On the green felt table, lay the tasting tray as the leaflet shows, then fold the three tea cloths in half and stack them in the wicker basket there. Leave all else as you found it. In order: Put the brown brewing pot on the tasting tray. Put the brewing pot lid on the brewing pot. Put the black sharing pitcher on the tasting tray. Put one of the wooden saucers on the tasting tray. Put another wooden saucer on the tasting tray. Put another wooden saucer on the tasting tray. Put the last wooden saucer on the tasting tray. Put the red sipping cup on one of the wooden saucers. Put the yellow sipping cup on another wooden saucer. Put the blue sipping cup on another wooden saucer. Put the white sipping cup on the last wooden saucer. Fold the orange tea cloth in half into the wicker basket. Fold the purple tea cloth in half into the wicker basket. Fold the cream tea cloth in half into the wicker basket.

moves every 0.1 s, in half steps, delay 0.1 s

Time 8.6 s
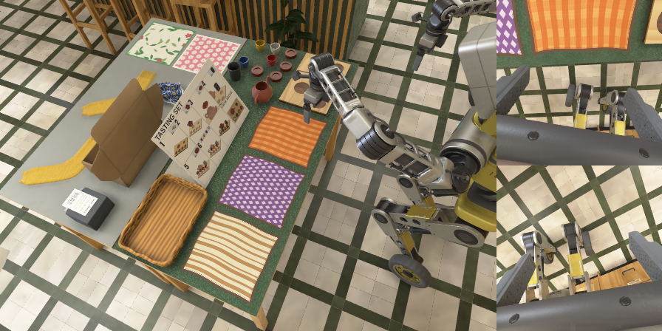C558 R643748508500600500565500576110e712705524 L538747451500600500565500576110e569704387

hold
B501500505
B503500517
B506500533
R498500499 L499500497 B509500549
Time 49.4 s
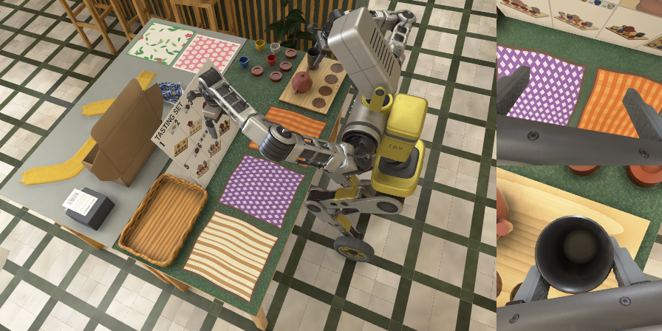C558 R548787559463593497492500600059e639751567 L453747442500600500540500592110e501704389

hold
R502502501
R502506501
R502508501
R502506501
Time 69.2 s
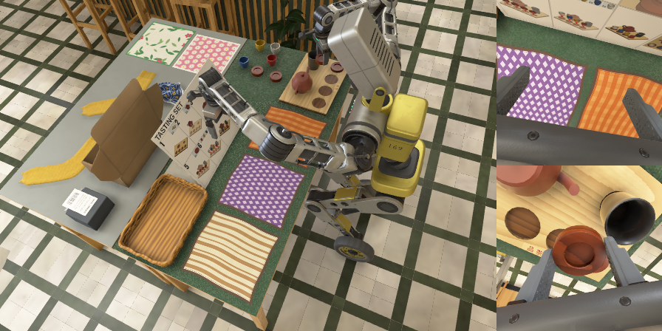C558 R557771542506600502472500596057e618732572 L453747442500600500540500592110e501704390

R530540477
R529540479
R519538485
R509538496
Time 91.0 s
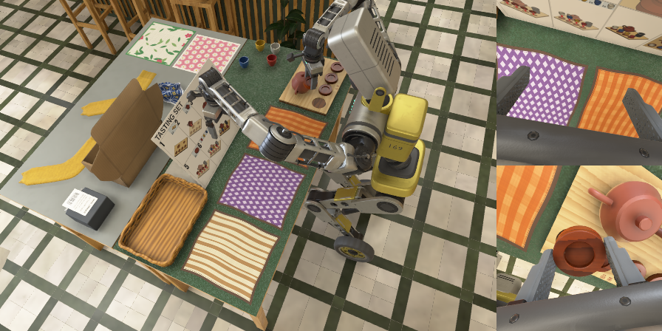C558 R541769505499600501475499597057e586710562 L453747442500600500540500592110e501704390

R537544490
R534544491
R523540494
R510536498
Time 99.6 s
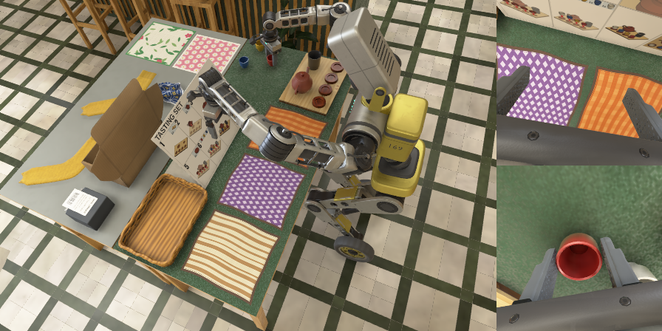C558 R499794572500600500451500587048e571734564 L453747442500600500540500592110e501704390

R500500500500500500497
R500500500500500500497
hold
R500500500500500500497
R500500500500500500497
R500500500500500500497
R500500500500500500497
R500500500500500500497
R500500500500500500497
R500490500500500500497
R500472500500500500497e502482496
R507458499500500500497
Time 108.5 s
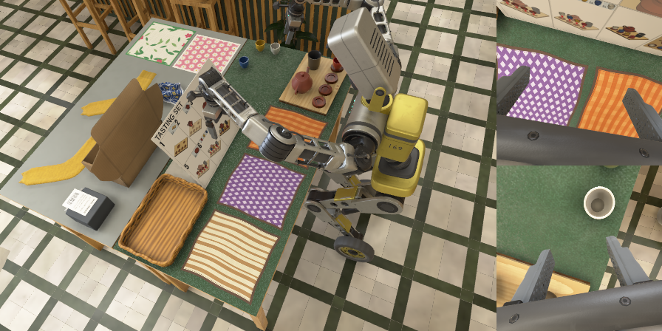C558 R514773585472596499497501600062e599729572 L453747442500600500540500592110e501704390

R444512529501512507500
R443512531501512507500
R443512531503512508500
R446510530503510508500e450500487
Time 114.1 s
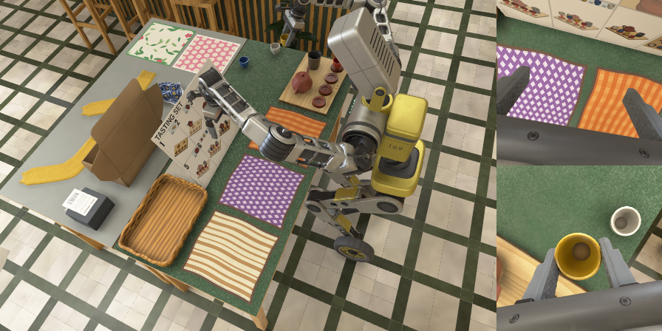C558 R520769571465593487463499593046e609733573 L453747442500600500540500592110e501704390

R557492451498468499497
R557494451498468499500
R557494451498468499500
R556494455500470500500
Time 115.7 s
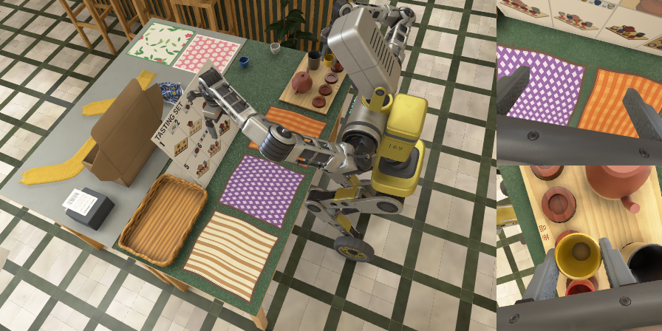C558 R563774538481593468414500551046e640749567 L453747442500600500540500592110e501704389

R515532490
R504528497
R503530499
R503530499
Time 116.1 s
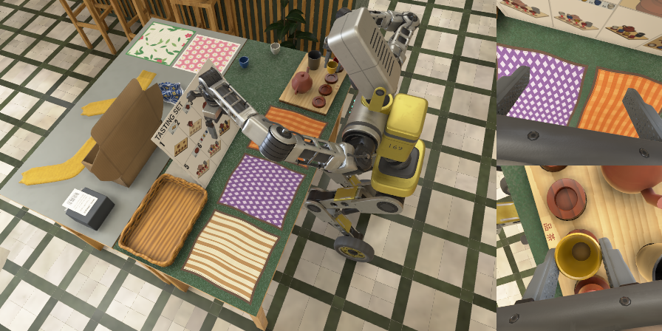C558 R565781536482593468414500550046e643752565 L453747442500600500540500592110e501704389

R503528499
R503522499
R501510498
R500502500
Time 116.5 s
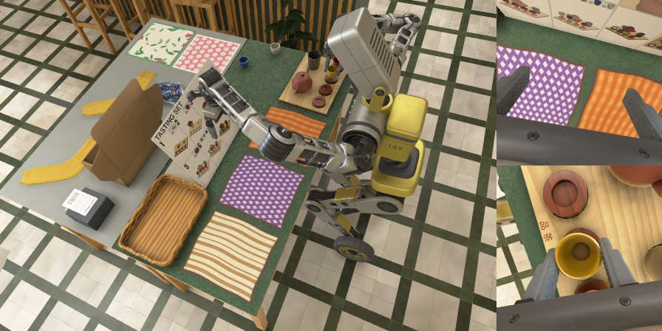C558 R565786536482593468414500551046e644753564 L453747442500600500540500592110e501704389

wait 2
R501504498
R501508498
R501510498
R501510498
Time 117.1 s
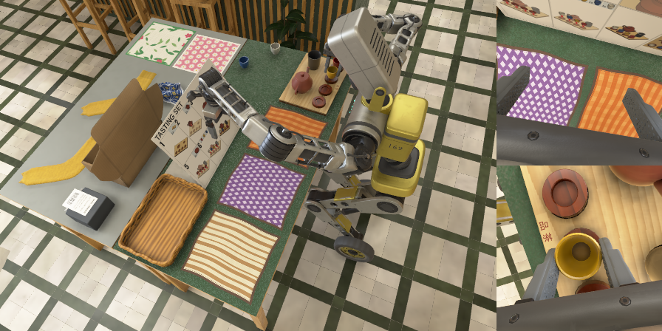C558 R565787536482593468414500551046e645753563 L453747442500600500540500592110e501704390

R500510500
R500508500
R500506500
R500502500
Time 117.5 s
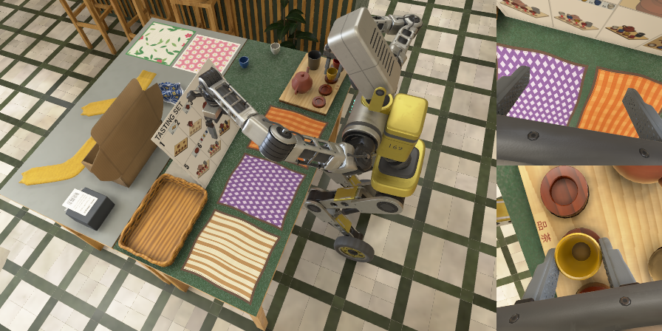C558 R565788536482593468414500551046e645753563 L453747442500600500540500592110e501704390

hold
hold
R500502500500500500516
hold
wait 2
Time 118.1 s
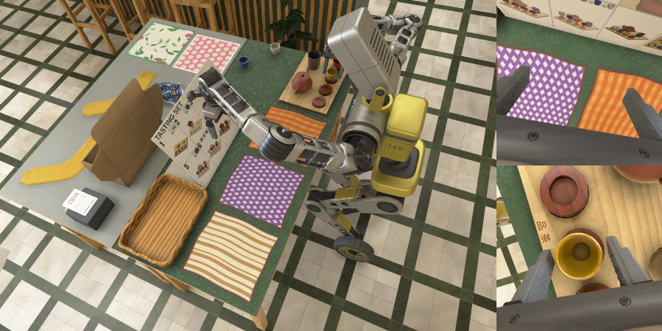C558 R565789536482593468414500551062e645753563 L453747442500600500540500592110e501704389

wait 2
R500482500
R500466500
R500460500
R499460502
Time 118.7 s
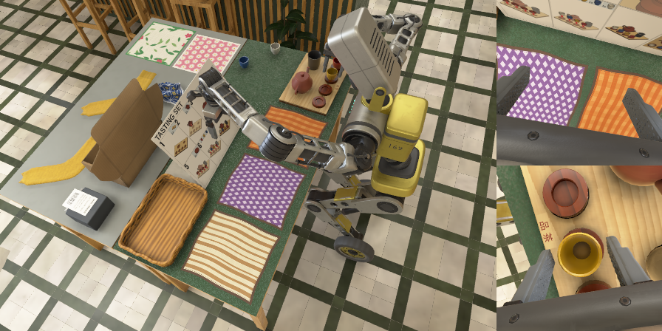C558 R565784536481593468414500551062e644752564 L453747442500600500540500592110e501704389

R491458504
R483458507
R479460509
R476462512500502500500
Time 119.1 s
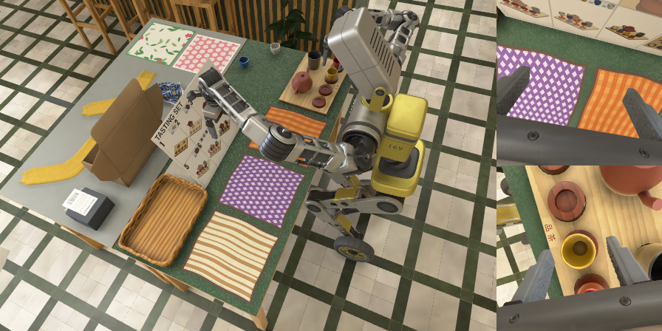C558 R562774537482593468414500551062e639749567 L453747442500600500540500592110e501704390

R463472514500508500500
R451482520500512500500
R443486522499516502500
R440488525501518503500
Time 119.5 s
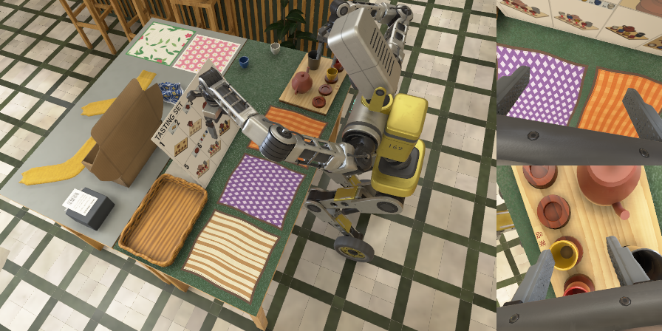C558 R554770540480593469417501556062e631743570 L453747442500600500540500592110e501704390

R427494527502524501500
R416500530500532500500e445460510
R409504531500536500500e442458508
R410502534502536501500e436464505
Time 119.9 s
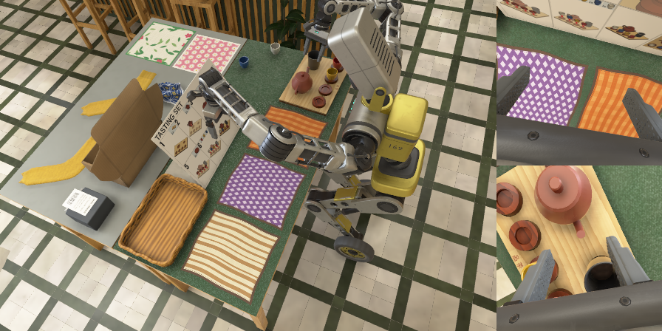C558 R538769546474593474430500571062e620736572 L453747442500600500540500592110e501704389

R408504533501536498500
R408504533500536500500
R408502533502536501500
R413502533502534501500
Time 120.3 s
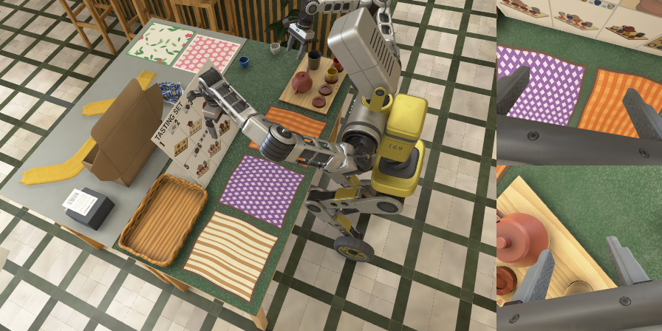C558 R519769553469593482450501587062e604730572 L453747442500600500540500592110e501704390

R421506531502528501500
R430510526500522500500e439484488
R432512525500518500500e442486485
R435512525500518500500
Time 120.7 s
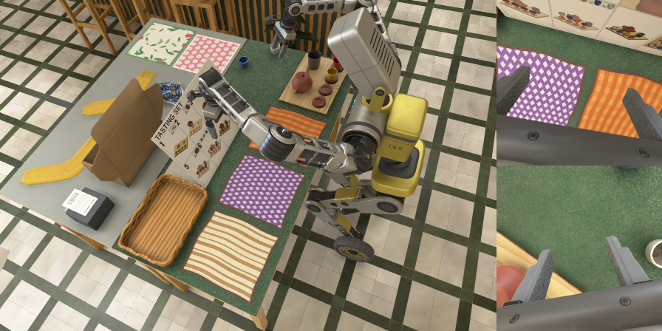C558 R500771560466594489469500595062e591726570 L453747442500600500540500592110e501704390

R435512525500518500500
R435510525502516501500
R435512525503516499500
R435512525501518498500
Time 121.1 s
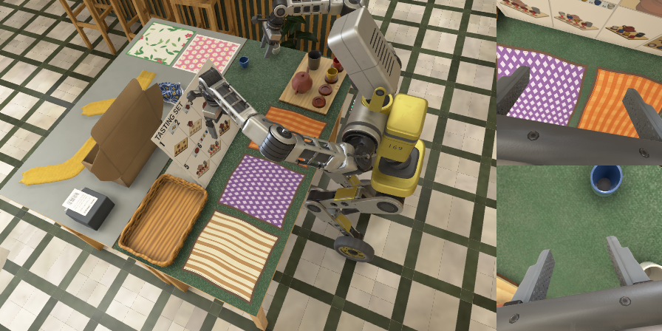C558 R488773565466594493480500598062e577727565 L453747442500600500540500592110e501704390

R433512524500518500500
R436512523502516501500e435504461
R452516518502510501500
R470520509
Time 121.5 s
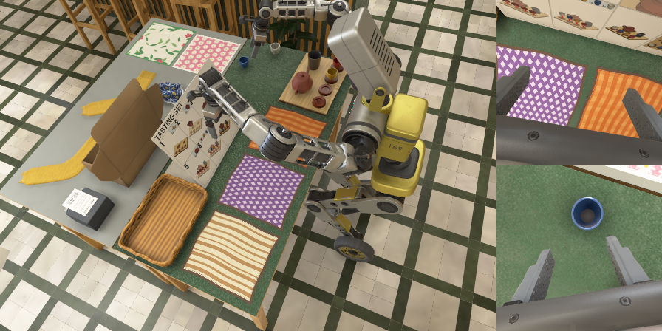C558 R474777570466594498492500600062e563728558 L453747442500600500540500592110e501704390

R478526507
R478526507
R479524505
R481524506
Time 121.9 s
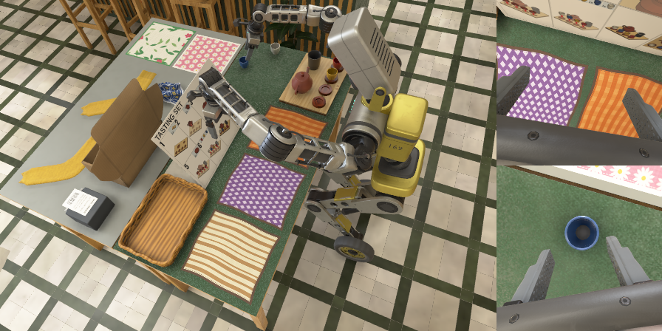C558 R470782571466594498492500600062e558732555 L453747442500600500540500592110e501704389

R485526503
R490530502
R495530502
R495528502
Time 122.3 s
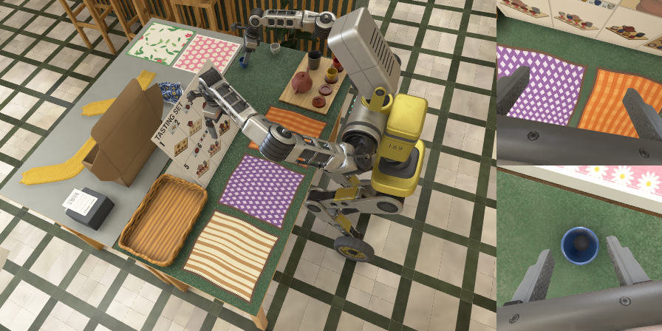C558 R467787572466594498492500600062e555736553 L453747442500600500540500592110e501704389

R493528501
R493528501
R496518500
hold
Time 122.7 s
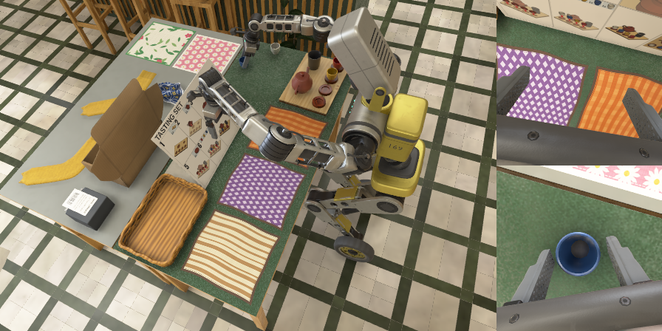C558 R466793572466594498492500600062e553739552 L453747442500600500540500592110e501704389

hold
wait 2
R500500500500500500497
R500500500500500500497
R500500500500500500497
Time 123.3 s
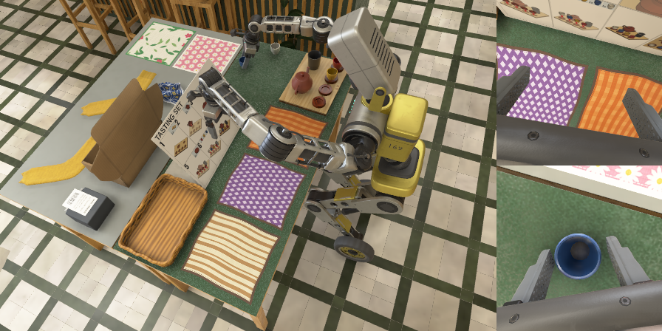C558 R466793572466594498492500600059e554739552 L453747442500600500540500592110e501704389

R500500500500500500497
R500500500500500500497
R500500500500500500497
R500500500500500500497
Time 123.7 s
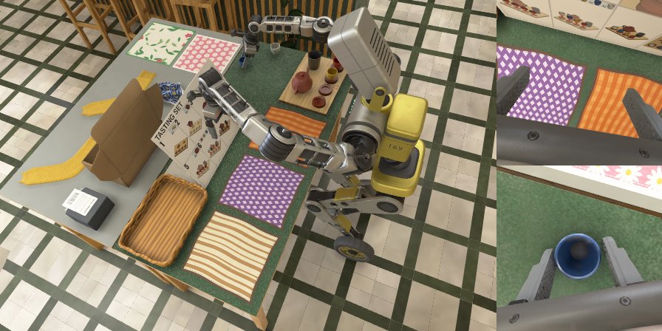C558 R466793572466594498492500600053e554739552 L453747442500600500540500592110e501704389

R500500500500500500497
R500500500500500500497
R500500500500500500497
R500500500500500500497
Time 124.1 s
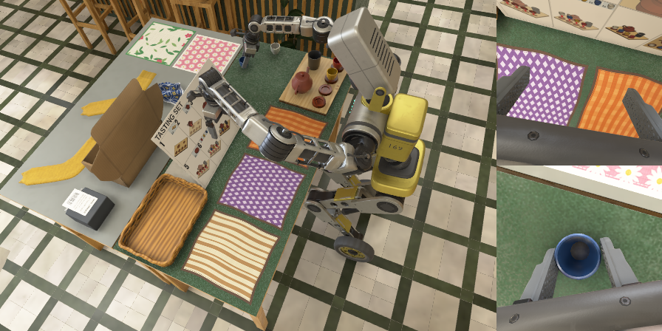C558 R466793572466594498492500600047e554739552 L453747442500600500540500592110e501704389

R500500500500500500497
hold
R500500500500500500497
R500500500500500500497
R500500500500500500497
R500500500500500500497
R500500500500500500497
R500500500500500500497
R500496500500500500497
R500480500500500500497
R502464501500500500497
